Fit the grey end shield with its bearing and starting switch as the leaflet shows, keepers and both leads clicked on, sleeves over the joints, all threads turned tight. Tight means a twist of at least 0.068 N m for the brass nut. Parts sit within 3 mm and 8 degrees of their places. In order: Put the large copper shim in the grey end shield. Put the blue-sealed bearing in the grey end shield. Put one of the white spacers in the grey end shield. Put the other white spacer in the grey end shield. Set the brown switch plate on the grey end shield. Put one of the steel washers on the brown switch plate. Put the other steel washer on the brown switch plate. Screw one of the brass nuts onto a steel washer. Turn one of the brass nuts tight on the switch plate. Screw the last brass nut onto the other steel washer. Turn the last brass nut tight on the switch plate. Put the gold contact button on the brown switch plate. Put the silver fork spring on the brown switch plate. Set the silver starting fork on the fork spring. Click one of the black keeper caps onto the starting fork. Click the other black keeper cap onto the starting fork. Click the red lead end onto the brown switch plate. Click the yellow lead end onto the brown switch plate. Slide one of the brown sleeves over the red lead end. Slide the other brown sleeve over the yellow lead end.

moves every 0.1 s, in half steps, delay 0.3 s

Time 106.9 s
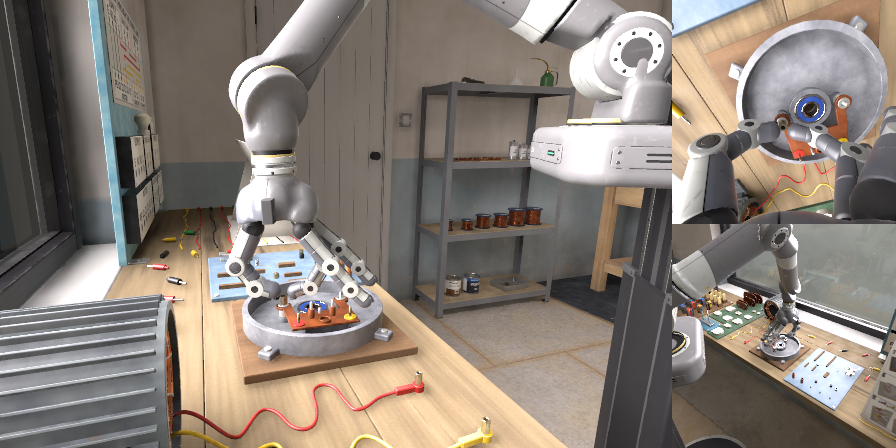C513 R481558392505600500600495494009t500483658i530624657m500515661r470615665e531422441

Rt500500499m500498499
R501502502t500502498i500496503m500496497r500503497
Ri500493506r500501500
R501502502500516500500i500493506r500499501e502494489
R500502500500558500500i500494505e507484474
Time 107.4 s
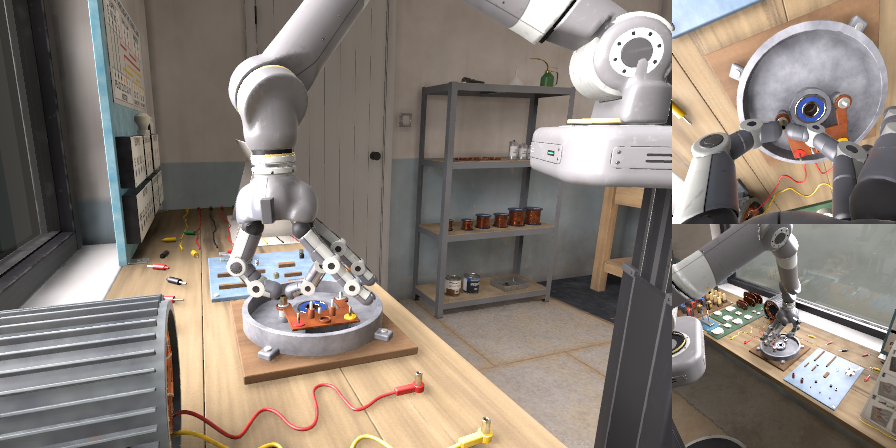C513 R481558392505600500600495493003t500485659i530623658m500512661r470619662e531422441

R500500500500592500500i500493505r500498502
R500500500500604500500
R500500500500606500500i500495503
R500500500500606500500
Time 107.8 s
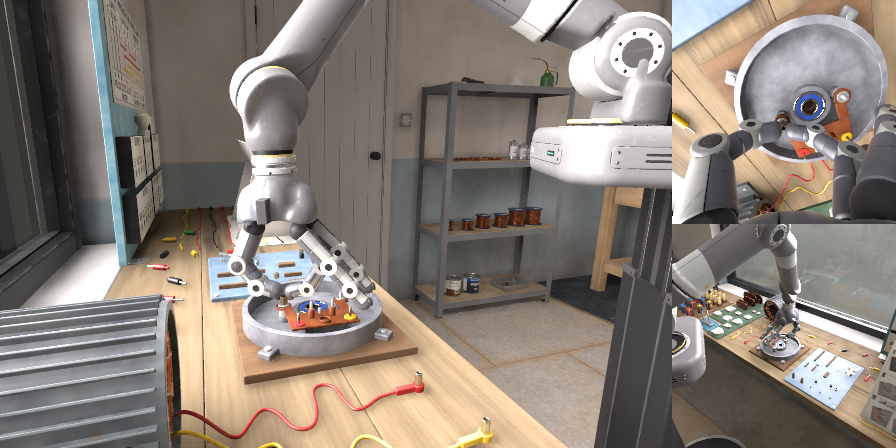C513 R481558392505600498589495455003t500485658i530615664m500512660r470619662e533419437

R500500500500604500500
R500500500500606500500
R500500500500608500500
R498500501500610500500
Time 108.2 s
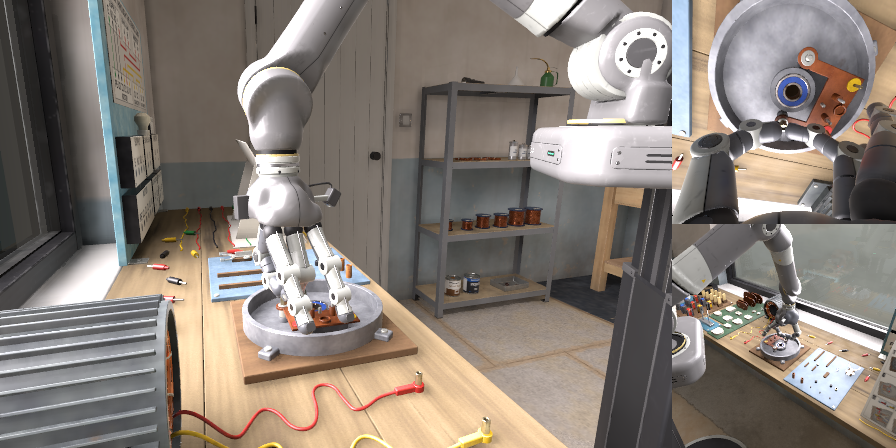C513 R481558392502600495537495407003t500485658i530611667m500512660r470617664e535415431

R498500501500610500500
R498500501502610499500
R501502502500612500500
R501502502500614500500
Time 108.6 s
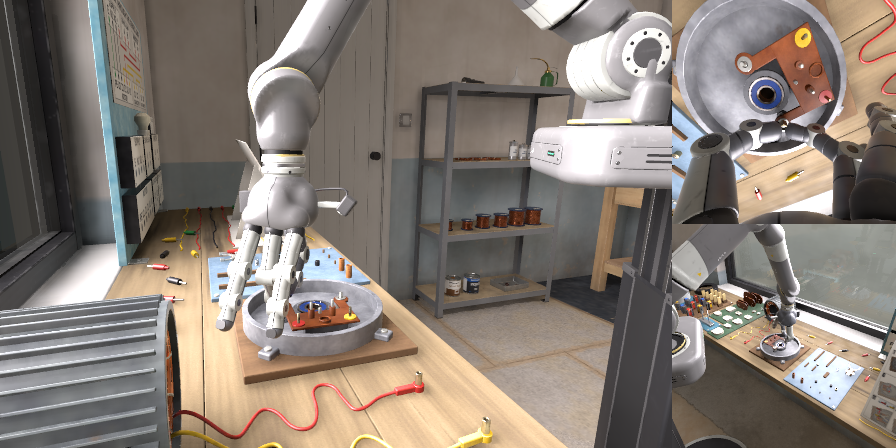C513 R481558392498600495455495411003t500485658i530610667m500512660r470617664e538411420

R501500502500614500500
R501502502502614499500
R501502502502614499500
R500502500501614502500
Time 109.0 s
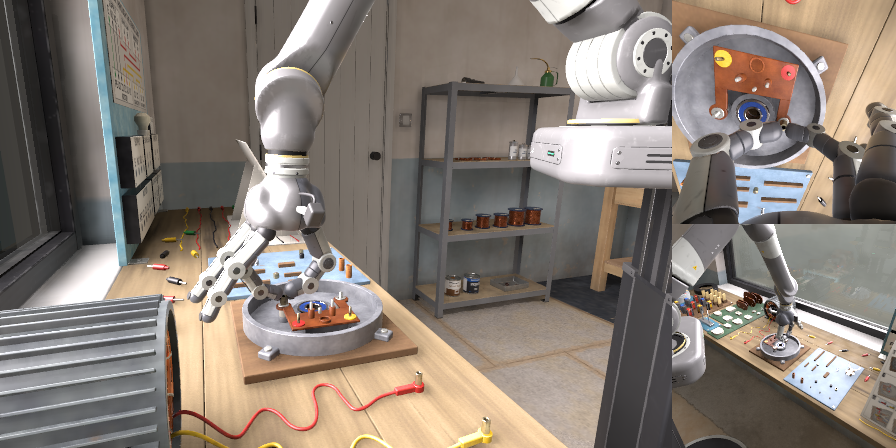C513 R481558392495600499403495478003t500486658i530610667m500512660r470617664e541410408

R500502500501614502500
R500502500500614500500
R500502500500614500500
R500502500502614499500
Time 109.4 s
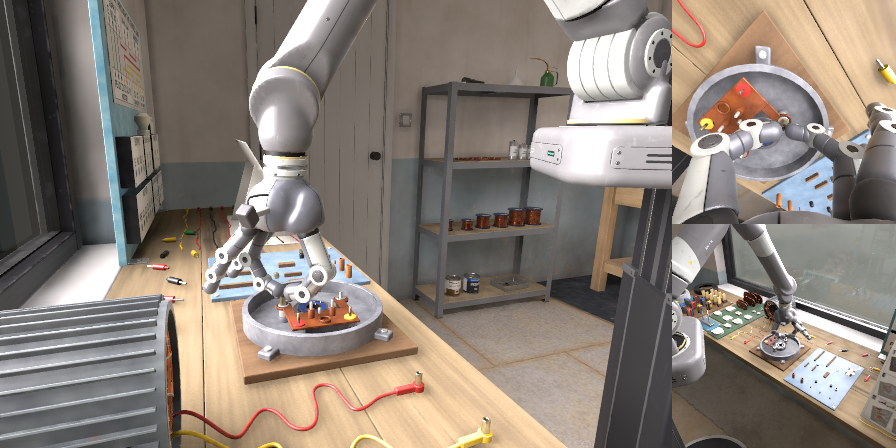C513 R481558392496600503422495562003t500485658i530610667m500511660r470617664e545412394

R500502500502614499500e514530438
R501502502501614502500
R501502502501614502500
R501502502502614499500
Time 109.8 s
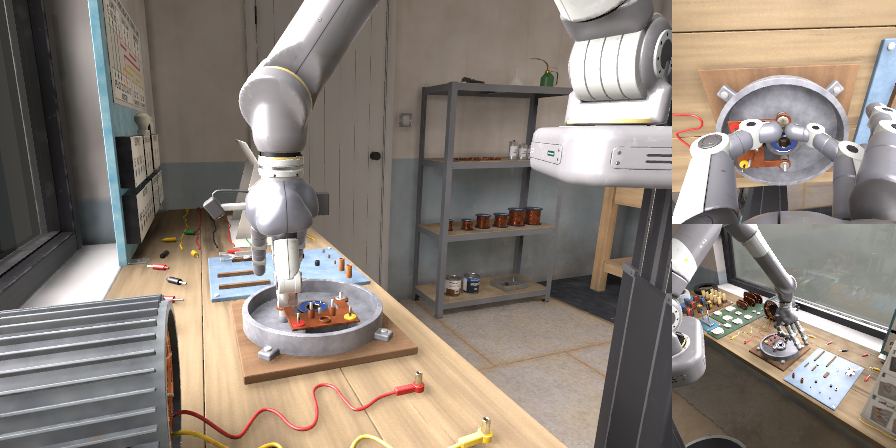C513 R481558392501600505511495599003t500485658i530610667m500511660r470617664e547417381

R499502503502614499500
R501502502500614500500
R501502502500614500500
R501502502500588500500
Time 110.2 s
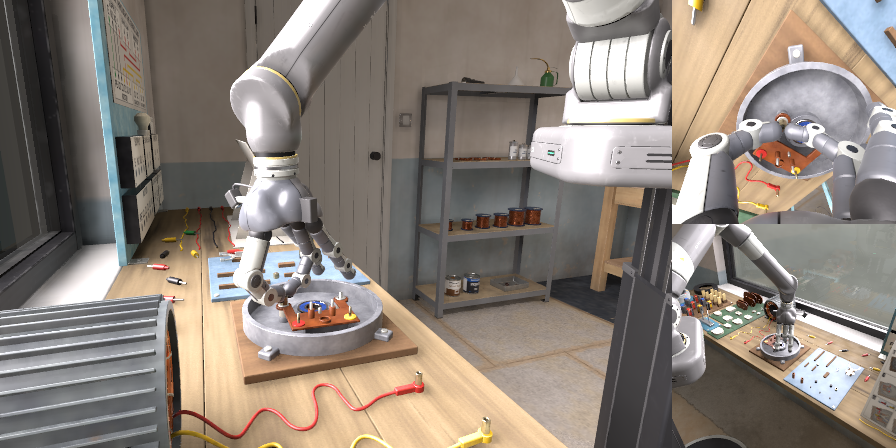C513 R481558392504600503578495562003t500485658i530610667m500511660r470617664e550424371

R501502502500540500500
hold
hold
R501502502502492499500t500501499m500498499
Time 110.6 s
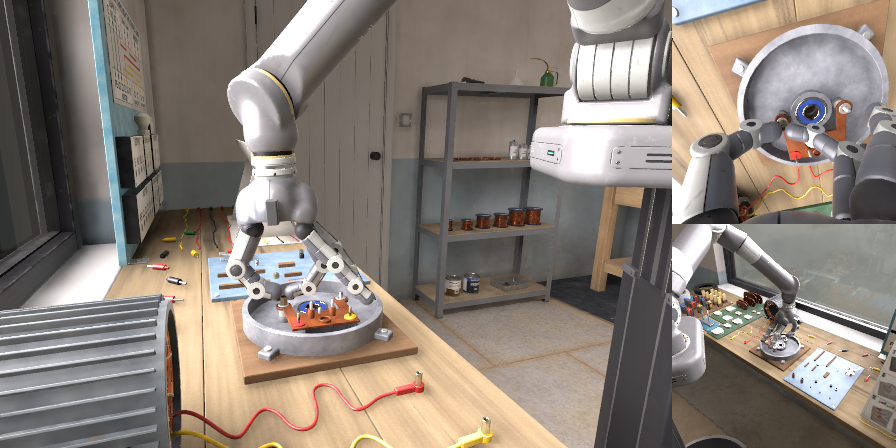C513 R481558392505600499600495494003t500485658i530610667m500511660r470617664e551429366

R501502502502482499500m500499500
R501502502500446500500t500499500m500501500
R501500502500410500500t500498500m500503500
R501500502500396500500t500497500
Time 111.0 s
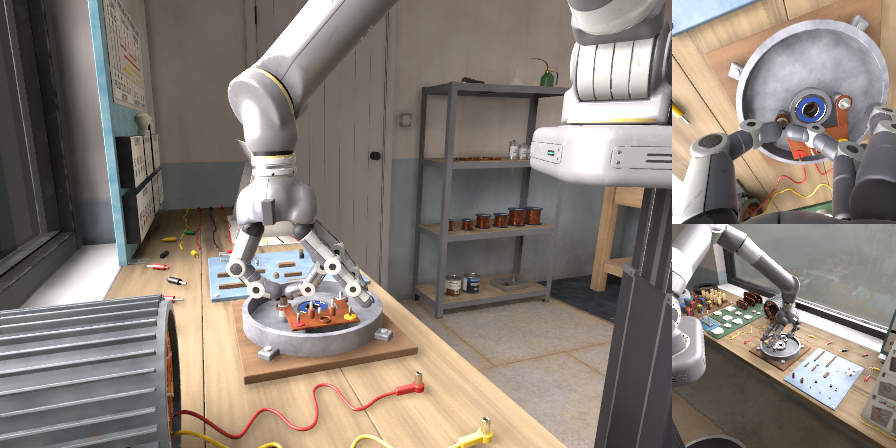C513 R481558392505600500600495497003t500485658i530610667m500511660r470617664e551428366

R500500500499394498500
R500500500499394498500
R498498501500394500500
R500498500500394500500t500501500i500506496m500501500r500503497
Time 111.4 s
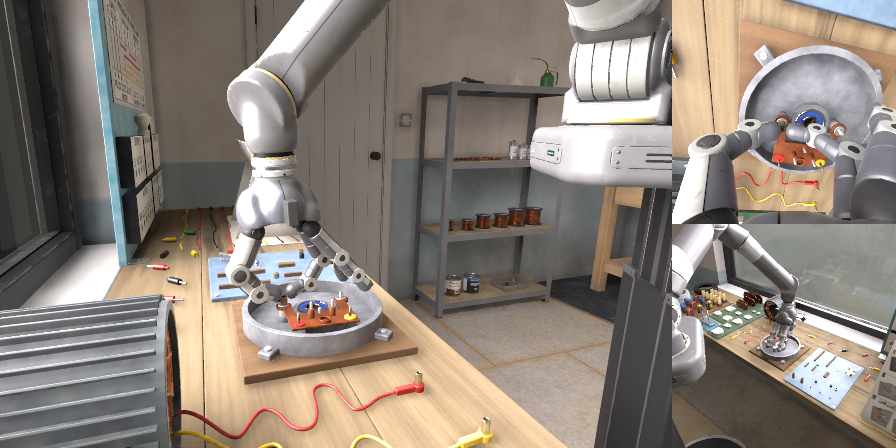C513 R481559392504600504580495560007t500483658i530610667m500514660r470617664e549422373

R500498500498394501500i500510493r500505495
R500500500498396501500i500510493r500506495
R500500500500396500500i500508494r500505496
R500498500500394500500i500505496r500503497
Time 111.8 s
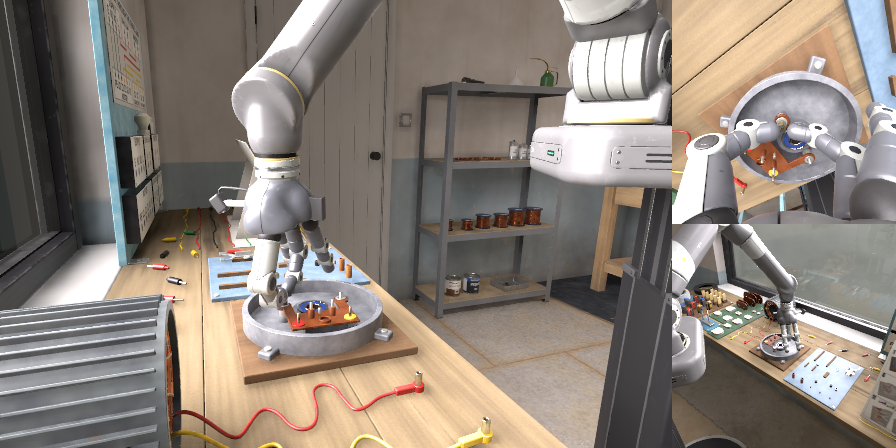C513 R481559392500600505499494600009t500483658i530615664m500515660r470619662e547416382

R500498500499394498500i500503497
R501500502499396498500i500502498r500501499
R498500501500396500500r500505496
R500500500500394500500r500505496
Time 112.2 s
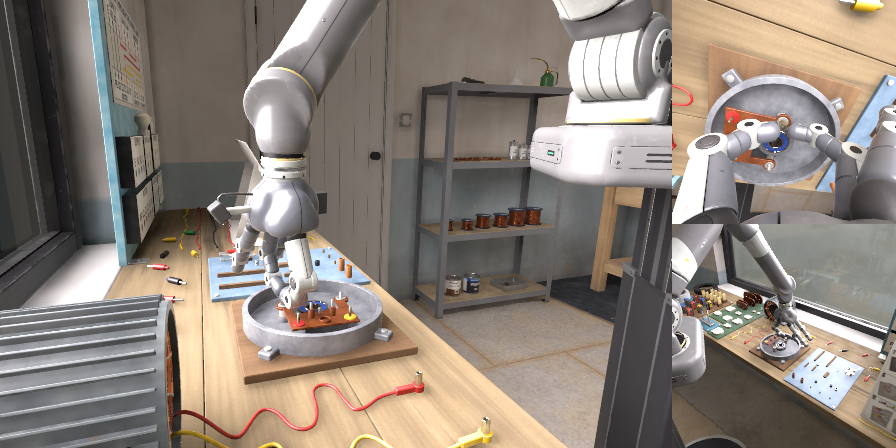C513 R481558392496600504433494574009t500483658i530623659m500515660r470623659e545412393

R500500500499394498500
R500498500499396498500
R500498500499396498500
R500500500500394500500
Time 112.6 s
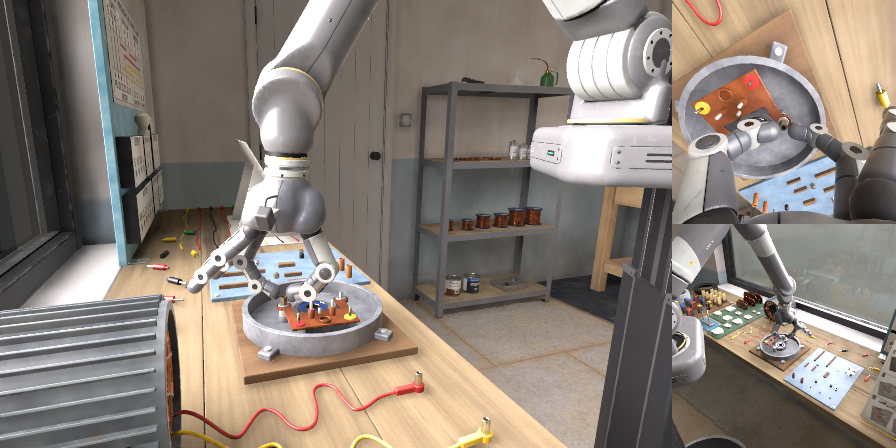C513 R481559392495600501400495500009t500483658i530624657m500515660r470625657e541410406

R500500500498402501500
R501500502499440498500
hold
R499500498500500500500
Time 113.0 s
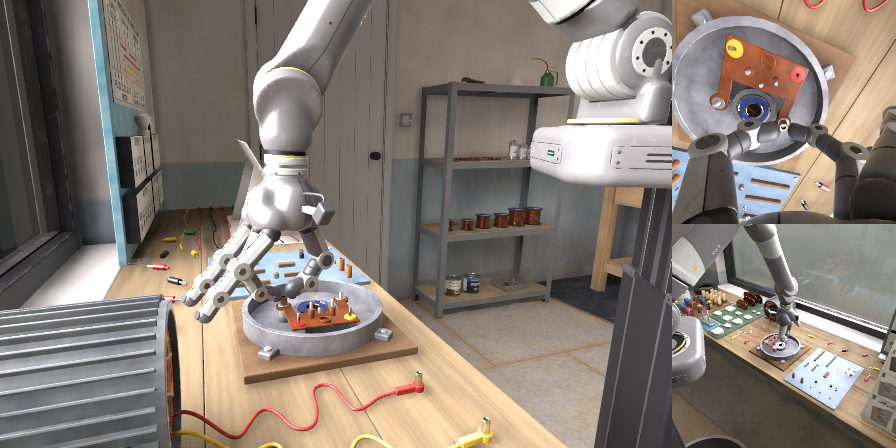C513 R481558392496600497432495427009t500483658i530624657m500515660r470623658e538410418

R499500498
hold
R501500502t500504500m500496500
Rt500505500m500495500
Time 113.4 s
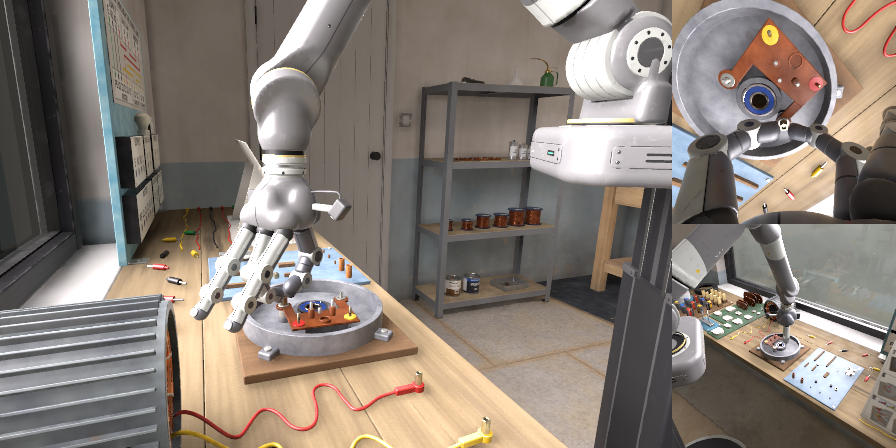C513 R481558392497600496445495417009t500483658i530624657m500515660r470623658e538411419

Rt500505500m500495500
Rt500499500m500498500
Rt500504497i500498502m500491495r500499500
Rt500510493i500493506m500483489r500496503
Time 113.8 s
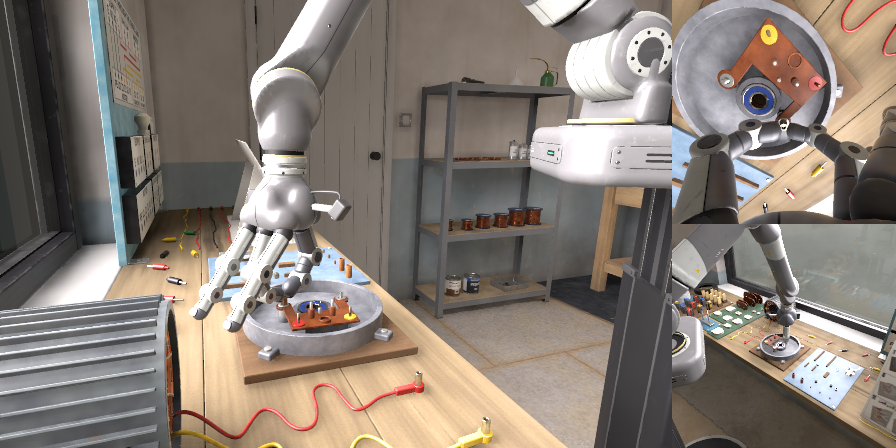C513 R481558392497600496445495417003t500486658i530624657m500512661r470623658e538411419

Rt500514490m500477484r500493506
Ri500492506r500493505
R500500500500506500500t500515490i500492506m500476484r500494504
R501500502500542500500i500492506r500495504
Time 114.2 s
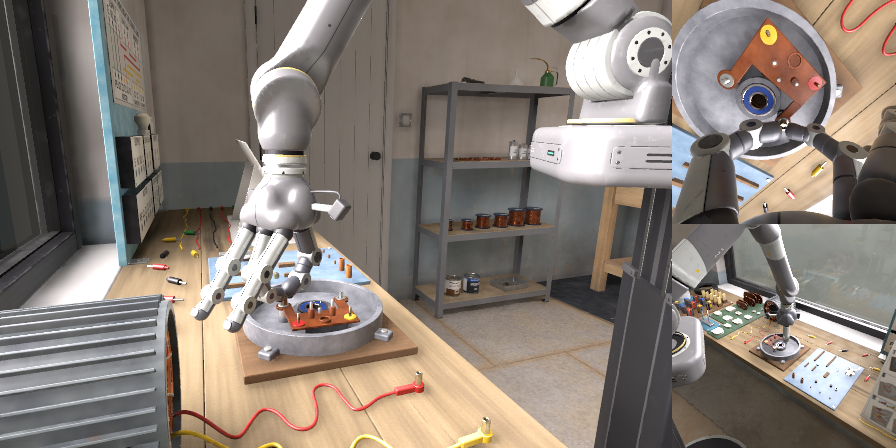C513 R481558392497600496445495417003t500486658i530621660m500512661r470618663e538411419

R501500502500580500500i500492505r500492505
R501500502500596500500i500492505r500492505
R501500502500600500500i500492505r500495503
R501500502500600500500i500492505r500496502
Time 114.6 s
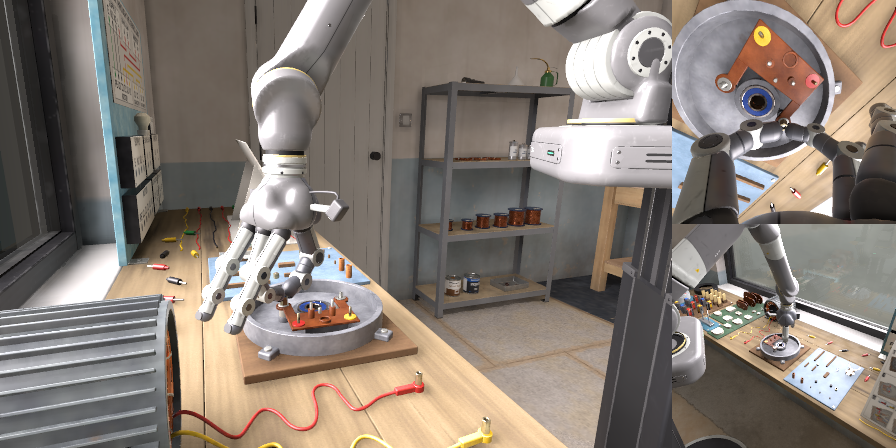C513 R481558392496600497421495439002t500486658i530610668m500512661r470610669e539410415

R501500502500598500500i500492504r500496502
R501500502501598502500
R501500502501598502500r500496502
R501500502500598500500i500496501
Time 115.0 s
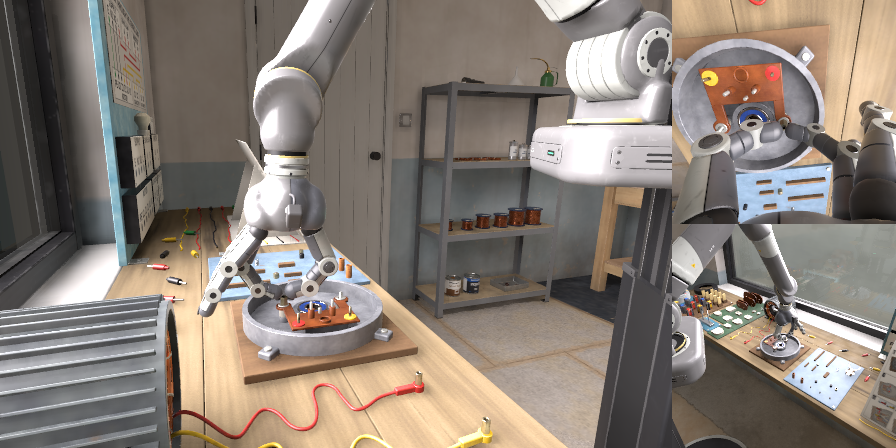C513 R481558392495600500400495502002t500486658i530602673m500512661r470603673e542410404

R499500503500590500500
R499500503502554499500r500497501
R499500503503518501500
R499500503501502502500
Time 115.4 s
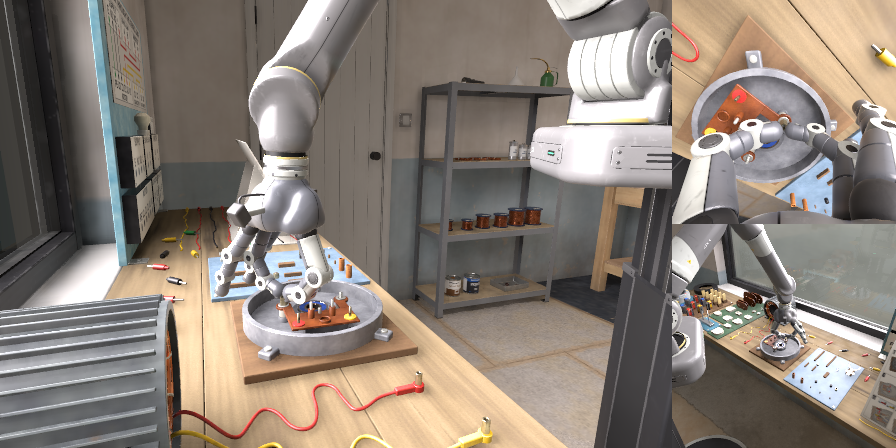C513 R481558392497600503429495570002t500486658i530596676m500511661r470599675e545412392

Rr500498501
R499500503500504500500
R499500503500534500500
R499500503500568500500
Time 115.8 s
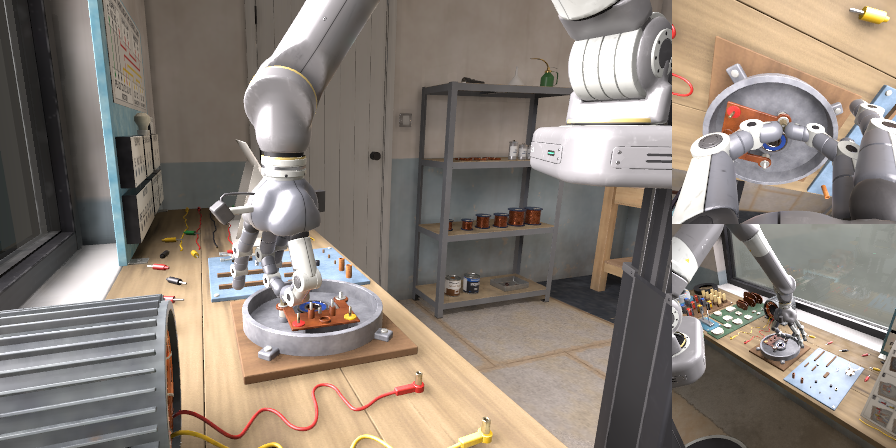C513 R481558392497600504442495581002t500486658i530594676m500511661r470596676e545412391

R501500502500582500500
R501500502500586500500
R499500503500586500500
R499502503502580499500
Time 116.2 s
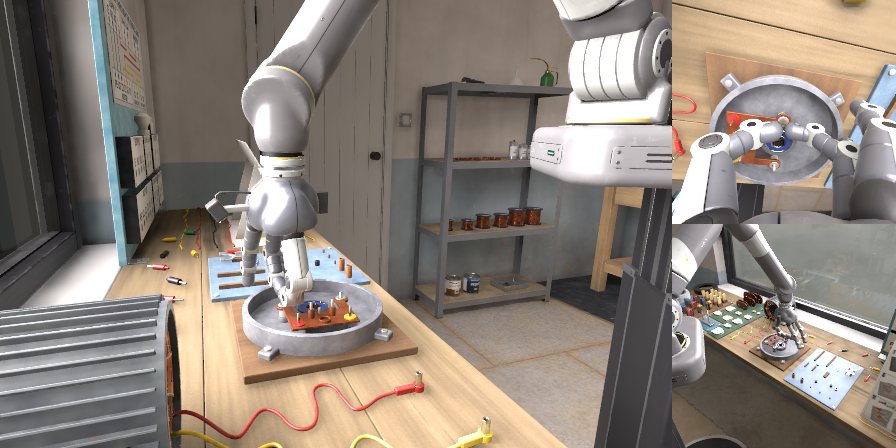C513 R481558392499600505473495596002t500486659i530594676m500511661r470595676e547415385

R499502503502548499500
R501502502501516502500
hold
hold
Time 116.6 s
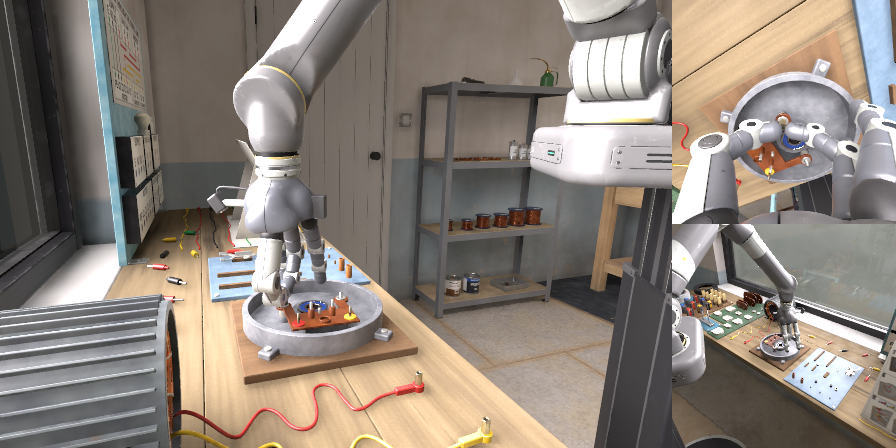C513 R481558392502600505533495594003t500485659i530594676m500512661r470595677e548418378

Rt500512493m500481488
Rt500504498m500493497
Rt500499500m500501500
R501502502t500498500m500502500
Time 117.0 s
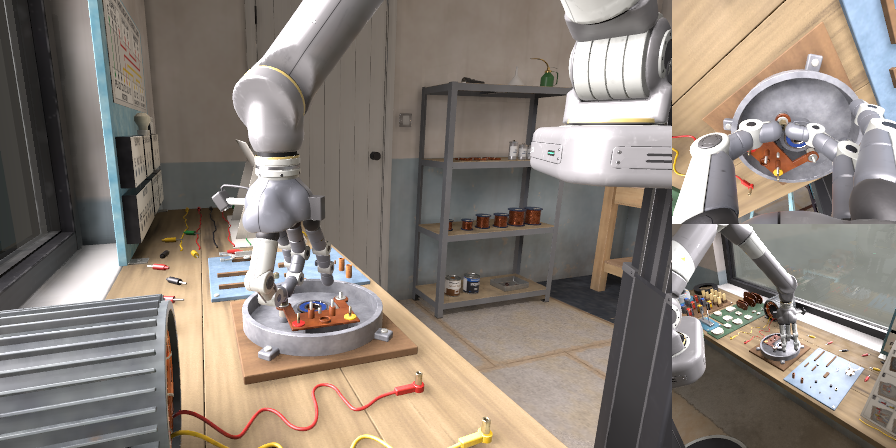C513 R481558392501600505536495593003t500485659i530594676m500512661r470595677e548418378

Rt500496500m500504500
Rt500496500m500505500
Rt500496500i500504498r500504498
Rt500499499i500512494r500512493
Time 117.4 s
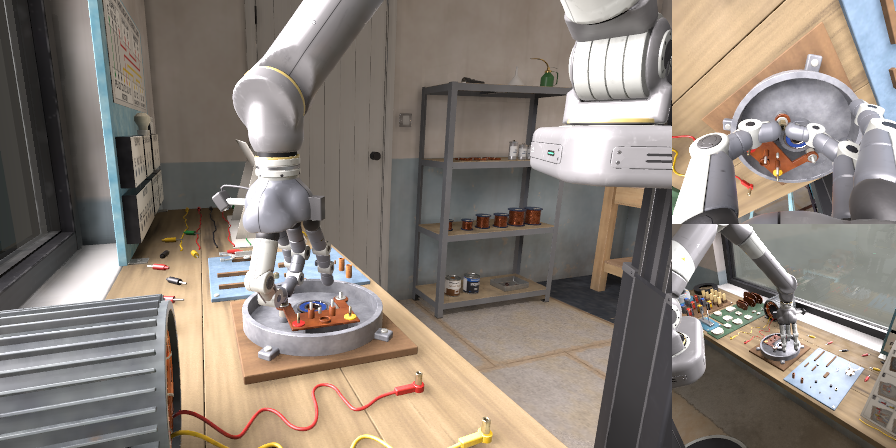C513 R481558392501600505536495593006t500483659i530594676m500513661r470595677e548418378

R500498500t500501499i500516491m500500499r500517491
R500488507499498498500i500521488r500516490
R500480522499490498500i500514491r500516489
R500486553500466500500i500511492r500513490
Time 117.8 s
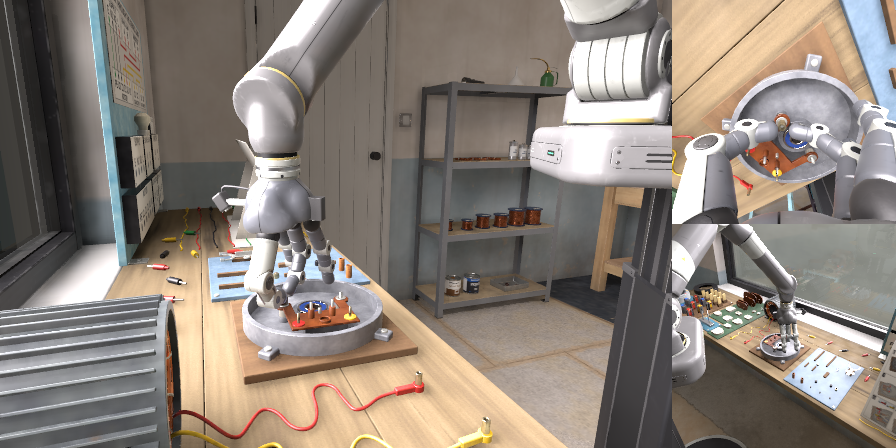C513 R481558393502600505535495594012t500481658i530606670m500516661r470608669e548418378

R500498582500442500500t500501500i500508494r500510492
R499506595497424499500
R499508595497414499500r500503498
R500506589497410499500i500501499
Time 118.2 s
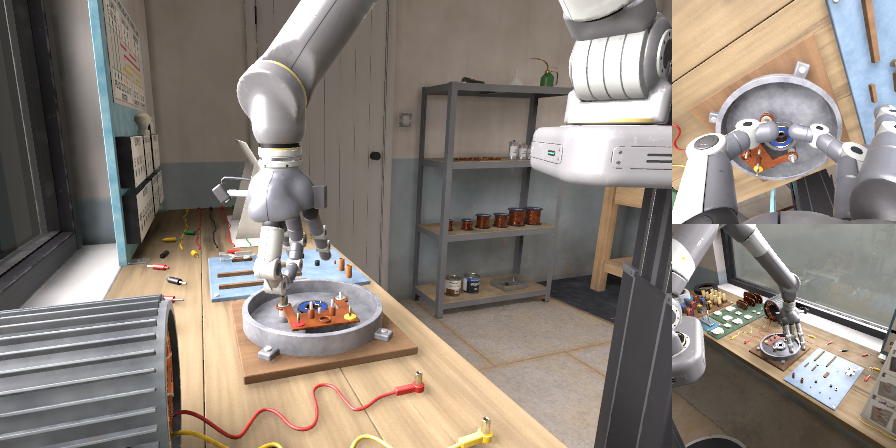C513 R481556403501600505511495599011t500482658i530620660m500516660r470622659e546414387

R500504582497408499500i500501499
R499504578499408498500
R500506575499410498500
R498506573499408498500
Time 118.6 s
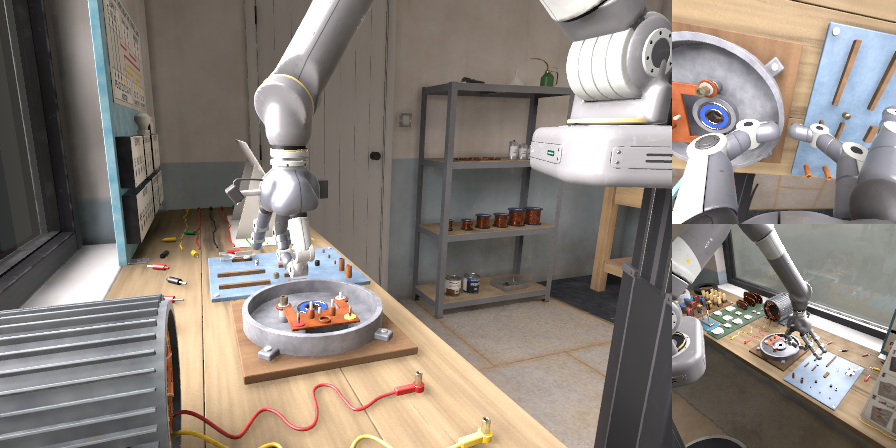C513 R481558425498600503437497578010t500482658i530624657m500516660r470624658e541410409

R500504575499408498500
R500504575499410498500
R498506573499410498500
R498506573499408498500
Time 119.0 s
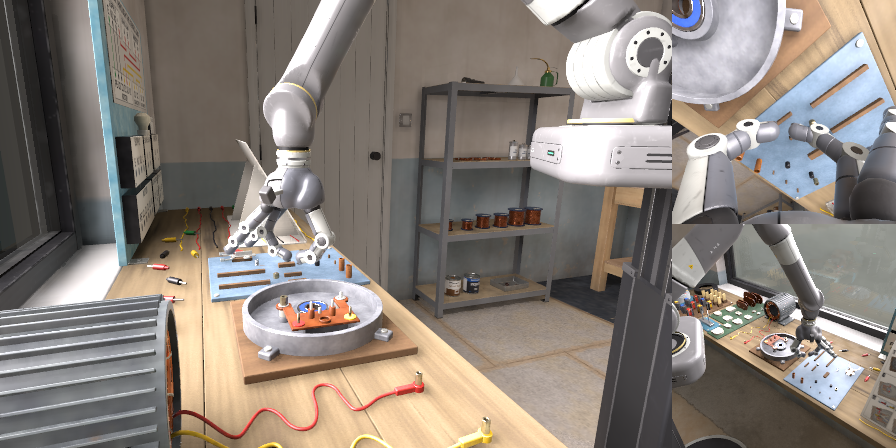C513 R481559439498600501403498526010t500482658i530625657m500516660r470624658e539409429

R499506578499408498500
R498506583500410500500
R499508585500410500500
R497508589502414499500
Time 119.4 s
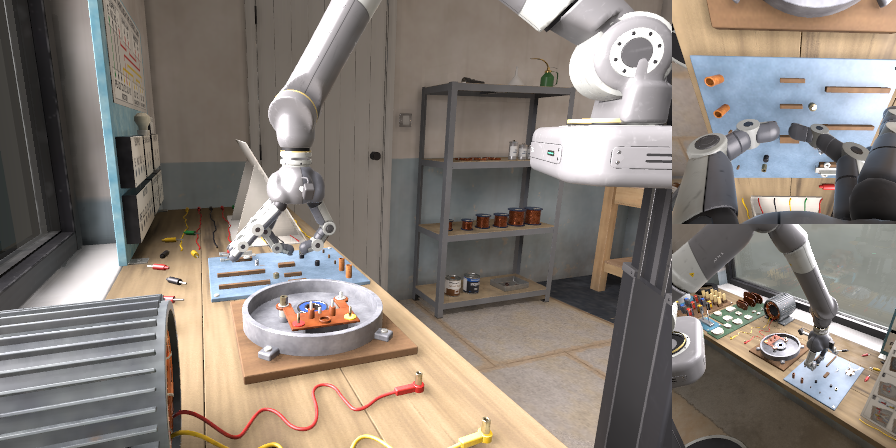C513 R480560458499600499415499448010t500482658i530625657m500516660r470624658e540412449

R498508590502424499500
R500506575500444500500
R501504555500464500500
R500502532502482499500
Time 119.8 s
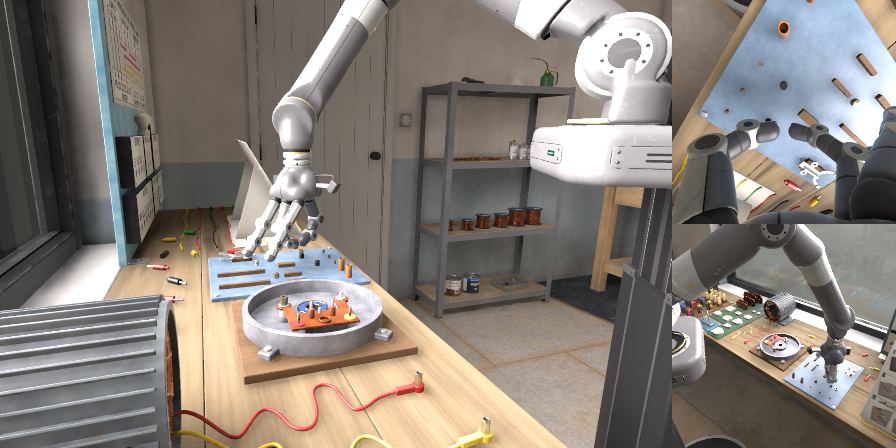C513 R480562476500600500456500410010t500482658i530625657m500516660r470624658e543417467

R498500516
hold
hold
hold
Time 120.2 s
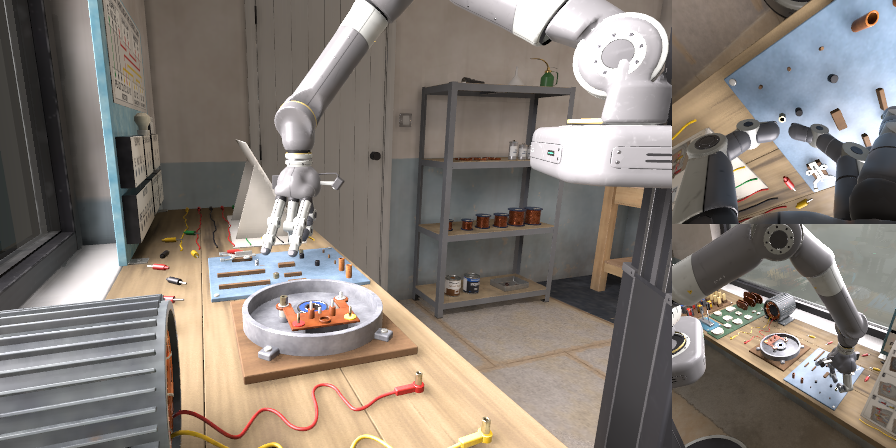C513 R480562484501600500472500404010t500482658i530625657m500516660r470623658e545420472

R502512499500506500500
R502524499500512500500
R502528499500510500500
R500522500
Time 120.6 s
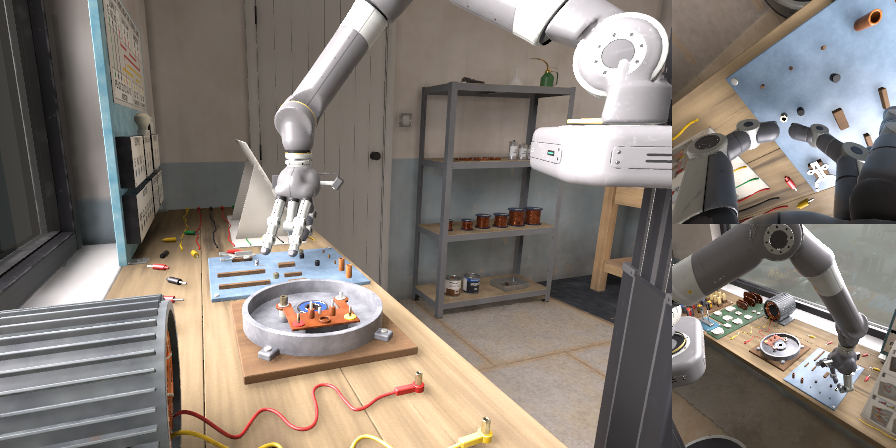C513 R480563484501600500470500404010t500482658i530625657m500516660r470623658e544420472

R500510500
hold
hold
Rt500505500m500495500
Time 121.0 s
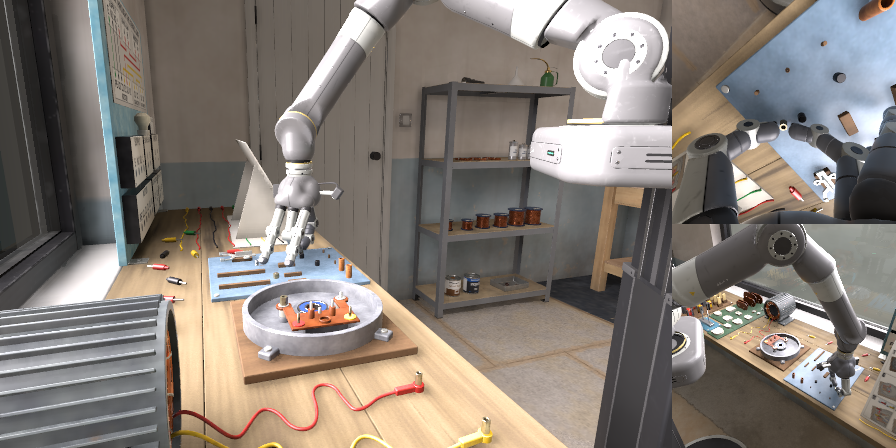C513 R480568484501600500466500406010t500482658i530625657m500516660r470623658e542423472

hold
Rt500505500m500495500
Rt500504500m500495500
Rt500500499i500499501m500498499
Rt500501498i500495505m500497497r500498502
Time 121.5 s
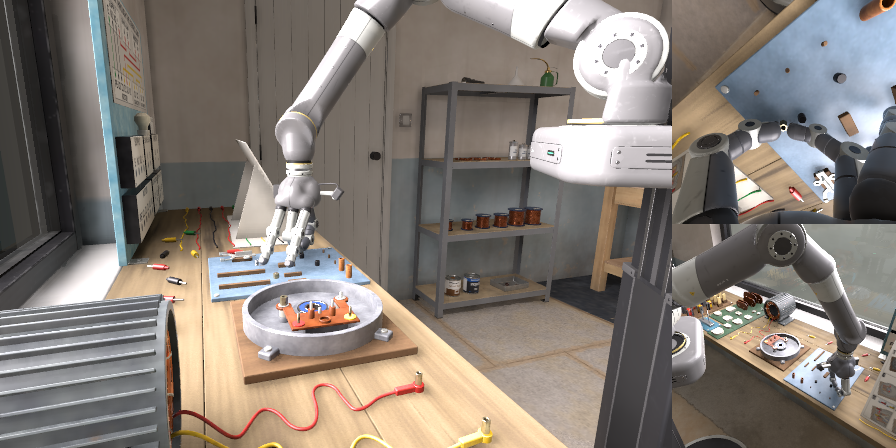C513 R480568484501600500466500406003t500486658i530625657m500512660r470623658e542423472

Ri500493506m500497497r500496503
Rt500503498i500493506m500496498r500495504
R500498500i500495504r500496503
R500494500i500496503r500494504
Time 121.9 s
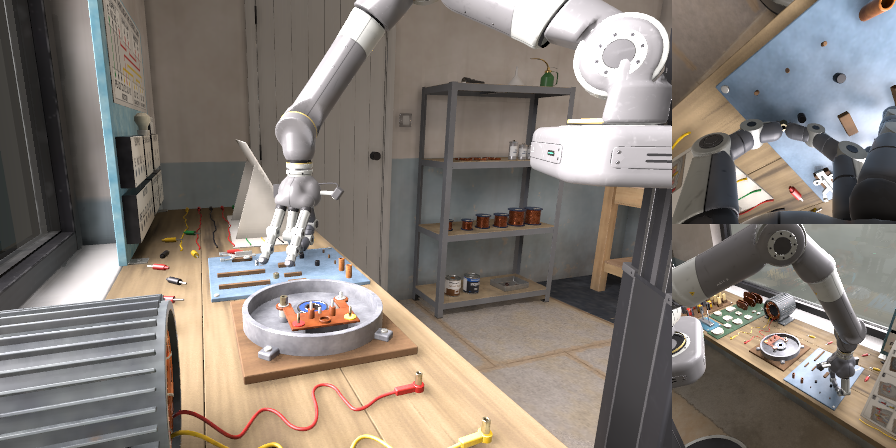C513 R480568484501600500466500406003t500485658i530622659m500511660r470623659e542423472

R500484500500498500500i500497502r500494504
R500468500500496500500i500497502r500494504
R504452488500488500500i500497502r500496503
R510442464500474500500i500496502
